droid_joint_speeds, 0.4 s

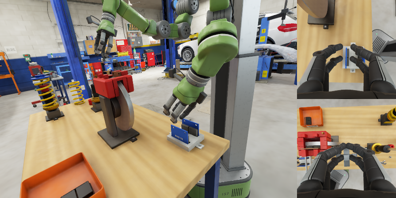R joints -31 26 55 41 141 120 -134, 615 137 349, 34 24 -91, 58 -82 0, 0, tips 19 -7 146, 18 6 146, -18 14 146, -18 -14 146. L joints 61 -27 66 60 86 -141 37, 335 408 116, 31 -43 -85, -81 -59 0, 18, tips 18 17 147, 18 -17 147, -18 -17 147, -18 17 146. Torso joints 739. Base. Camera 430 839 331, -2 -95 -32, -99 6 -11

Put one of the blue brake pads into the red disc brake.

[0.00, 0.00, 0.00, 0.00, 0.00, 0.00, 0.00, 1.00, 0.000, 0.000, 0.000, 0.000, 0.000, 0.000, 0.000, 0.000, 0.000, 0.000, 0.000, 0.000, 0.00, 0.14, -0.30, 0.00, -0.22, 0.27, -0.28, 0.86, 0.000, 0.000, 0.000, 0.000, 0.000, 0.000, 0.000, 0.000, 0.000, 0.000, 0.000, 0.000, 0.000, 0.000, 0.000, 0.000]
